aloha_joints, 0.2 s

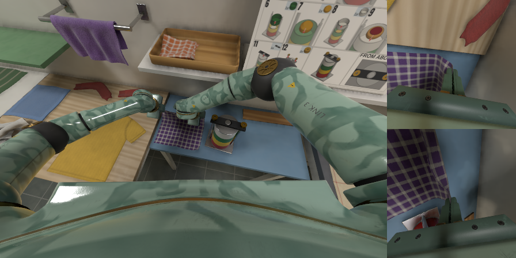R joints 85 -7 -132 72 -139 79 -3, 498 -42 90, 42 -32 -85, 87 -13 48, 2. L joints 52 35 -75 86 54 -64 -26, 543 168 87, 47 -13 -87, 86 -18 48, 2. Torso joints 423. Base. Camera 105 -1 662, 48 0 -88, -1 -100 0
[0.904, 0.604, -1.315, 1.502, 0.949, -1.116, -0.452, 0.02, 1.478, -0.116, -2.306, 1.249, -2.422, 1.387, -0.058, 0.02, 0.423, 0.000, 0.000, 0.000]

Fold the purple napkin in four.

[0.907, 0.632, -1.315, 1.556, 1.000, -1.169, -0.431, 0.00, 1.497, -0.107, -2.293, 1.301, -2.400, 1.404, -0.060, 0.01, 0.423, 0.000, 0.000, 0.000]
